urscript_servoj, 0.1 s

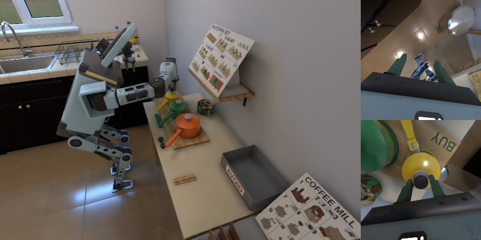R joints 125 3 -82 67 -91 99 -155, 572 18 900, 0 -1 -100, -63 77 -1, 42. L joints 126 99 -71 136 106 -106 -100, 300 424 935, -1 0 -100, 66 -75 -1, 70. Torso joints 314. Base. Camera 230 -1246 1602, 24 75 -62, 95 -31 -1
servoj([2.1896, 0.0557, -1.4349, 1.1773, -1.5938, 1.7200, -2.7063]) # right
rq_move(157) # right
servoj([2.1950, 1.7314, -1.2434, 2.3724, 1.8429, -1.8433, -1.7417]) # left
rq_move(92) # left
set_torso([0.314])
set_base([0.000, 0.000, 0.0000])

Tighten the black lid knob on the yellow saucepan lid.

servoj([2.1894, 0.0573, -1.4354, 1.1801, -1.5936, 1.7179, -2.8415]) # right
rq_move(241) # right
